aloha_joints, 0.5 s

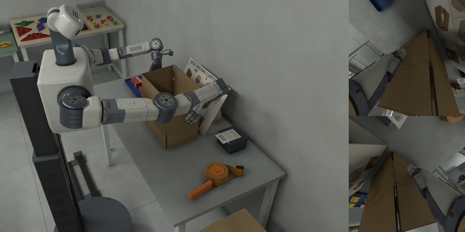R joints 78 -3 -77 27 109 -98 110, 599 80 232, -41 85 -32, -23 -44 -87, 24, tips 56 104 74, 26 141 100, 5 145 110, -17 138 105, -40 123 85. L joints 32 58 -22 89 102 -101 133, 496 318 234, 16 -93 -32, 44 -23 87, 24, tips 55 -104 75, 26 -136 104, 4 -149 107, -18 -145 97, -40 -121 87. Torso joints 743. Base. Camera 204 -1215 1154, 18 78 -59, 97 -23 0
[0.555, 1.014, -0.379, 1.546, 1.772, -1.759, 2.315, 0.25, 0.055, -0.104, 0.075, 0.026, -0.136, 0.104, 0.004, -0.149, 0.107, -0.018, -0.145, 0.097, -0.040, -0.121, 0.087, 1.370, -0.060, -1.337, 0.466, 1.905, -1.713, 1.917, 0.25, 0.056, 0.104, 0.074, 0.026, 0.141, 0.100, 0.005, 0.145, 0.110, -0.017, 0.138, 0.105, -0.040, 0.123, 0.085, 0.743, 0.000, 0.000, 0.000]

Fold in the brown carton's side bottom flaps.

[0.544, 1.028, -0.368, 1.533, 1.784, -1.763, 2.294, 0.31, 0.055, -0.104, 0.074, 0.027, -0.143, 0.098, 0.004, -0.153, 0.103, -0.018, -0.144, 0.098, -0.040, -0.123, 0.085, 1.377, -0.047, -1.366, 0.461, 1.939, -1.715, 1.899, 0.29, 0.056, 0.104, 0.074, 0.026, 0.144, 0.096, 0.005, 0.153, 0.103, -0.017, 0.145, 0.098, -0.040, 0.122, 0.086, 0.744, 0.000, 0.000, 0.000]
